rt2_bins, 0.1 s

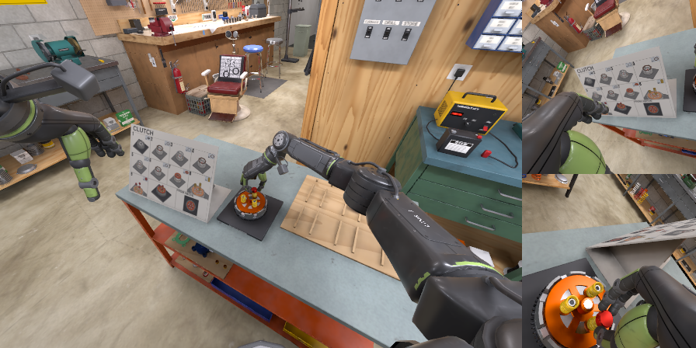R 611 -108 112, 0 -1 -100, 18 98 -1, 19, tips 15 30 124, 24 62 125, 6 65 126, -10 40 66, -21 39 59. L 424 194 426, 0 -1 -100, -100 0 0, 96, tips 15 12 123, 21 -106 124, 4 -106 125, -13 -107 122, -28 -104 102. Base. Camera 106 -17 657, 72 -17 -67, -22 -97 0

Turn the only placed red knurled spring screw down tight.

0 128 128 128 129 128 99 228 129 134 126 127 124 127 128 125 127 128 129 127 128 128 128 128 128 128 128 128 128 0 128 128 128 128 128 128 128 128 128 128 128 128 128 128 128 128 128 128
